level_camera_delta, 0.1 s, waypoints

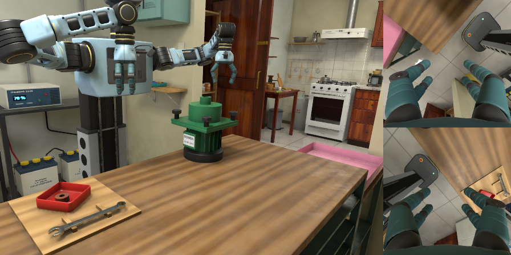R -205 103 861, 0 100 0, 16 0 -99, 60, tips 19 -38 131, 19 38 131, -19 38 131, -19 -38 131. L 148 102 1270, 0 100 0, -100 0 6, 60, tips 19 38 131, 19 -39 131, -19 -38 131, -19 38 131. Base. Camera 1253, 1 25 97, 100 -3 0

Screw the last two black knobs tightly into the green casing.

done
